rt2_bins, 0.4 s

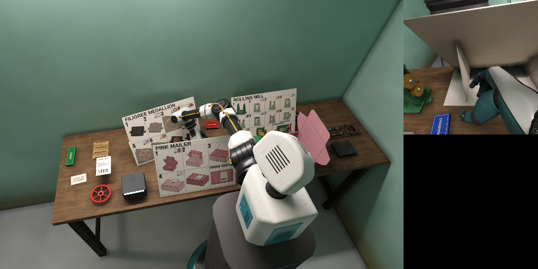R 32 -564 112, -66 21 -72, 28 96 2, 34, tips 15 13 124, 15 80 126, 6 44 74, -10 42 65, -21 39 59. Base. Camera 323 302 1319, -17 -61 -77, -97 23 3

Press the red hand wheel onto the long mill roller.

0 202 134 142 104 127 80 165 128 128 128 128 128 128 128 128 128 128 127 129 128 128 128 128 128 128
